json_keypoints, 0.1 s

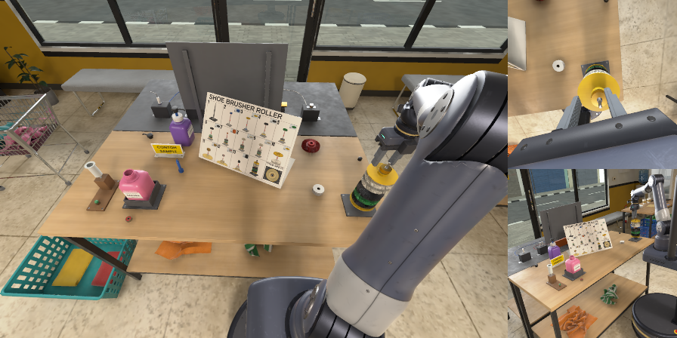R 477 -232 250, 2 1 -100, 12 -99 -1, 46. Base. Head 2 50. Camera 18 156 733, 65 3 -76, 4 -100 0
{"arm": {"points": [475.1, -233.7, 369.9, 473.1, -199.5, 250.3, 481.1, -264.6, 249.5]}, "base": [0.0, 0.0, 0.000], "head": [0.041, 0.865]}

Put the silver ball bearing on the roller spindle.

{"arm": {"points": [500.7, -195.9, 385.6, 503.6, -157.8, 267.8, 516.6, -218.0, 264.7]}, "base": [0.0, -0.1, 0.000]}
